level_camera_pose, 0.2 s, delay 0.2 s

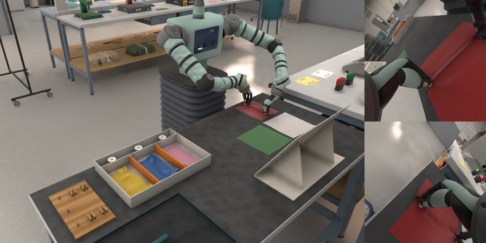R 385 842 1680, -3 100 -4, 77 5 64, 0, tips 13 35 106, 18 47 106, 2 44 106. L 481 843 1560, 2 100 2, 77 -3 64, 0, tips 11 -34 106, 15 -45 106, 4 -41 105. Base. Camera 856, 0 50 87, 100 0 0
R596711670497600496577505564000t500500500i500500500m500500500 L620711640502600502577497564000t500500500i500500500m500500500 B500500500

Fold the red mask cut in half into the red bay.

R596709670497600497577504564000t502525490i499486494m502490495 L621709640503600502577497564000t503476490i502516493m500506497
